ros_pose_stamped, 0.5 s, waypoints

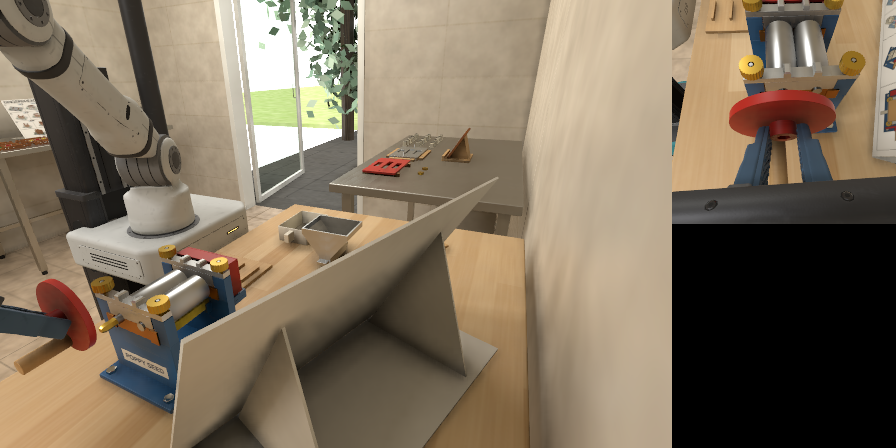R 361 -402 996, 8 70 -71, 100 -3 8, 22. Base. Camera 786 -554 1245, -39 83 -39, 91 41 -2
pose: {position: {x: 0.3607, y: -0.4023, z: 0.9960}, orientation: {x: -0.651, y: -0.656, z: -0.298, w: 0.239}}
gripper: {position: 0.0225}
base: {forward: 0.0000, left: 0.0000, turn_left: 0.000}

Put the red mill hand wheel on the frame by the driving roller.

pose: {position: {x: 0.3661, y: -0.3954, z: 0.9566}, orientation: {x: -0.650, y: -0.657, z: -0.300, w: 0.236}}
gripper: {position: 0.0000}
base: {forward: 0.0006, left: 0.0000, turn_left: 0.000}
